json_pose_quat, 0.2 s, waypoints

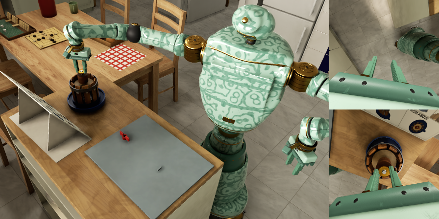R 290 -741 207, 0 0 -100, 31 -95 0, 29. L 382 301 149, 1 -1 -100, -81 -59 0, 40. Base. Camera 1224 116 1033, -69 -29 -66, -42 91 4
{"right": {"position": [0.290, -0.741, 0.207], "rotation": [0.001, 0.987, 0.159, -0.002], "gripper": 0.029}, "left": {"position": [0.382, 0.301, 0.149], "rotation": [0.002, 0.891, -0.455, 0.007], "gripper": 0.040}, "base": [0.000, 0.000, 0.000]}

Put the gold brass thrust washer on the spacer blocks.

{"right": {"position": [0.290, -0.741, 0.198], "rotation": [0.001, 0.987, 0.158, -0.001], "gripper": 0.000}, "left": {"position": [0.382, 0.300, 0.149]}}
